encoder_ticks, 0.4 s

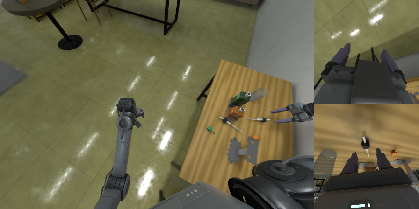R joints 21 103 -85 55 -35 64 4, 122 -790 803, 17 34 -92, -89 46 1, 54. L joints 17 -7 -28 98 5 -115 24, 462 31 768, 0 0 -100, 0 -100 0, 94. Torso joints 320. Camera 216 -23 1431, 39 -16 -91, -38 -92 0
2287,3214,1085,2676,1651,2776,2091,54,2237,1971,1731,3158,2100,736,2326,94,320

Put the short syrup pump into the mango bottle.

2320,3205,1055,2677,1665,2764,2099,54,2237,1971,1731,3158,2100,736,2326,94,320
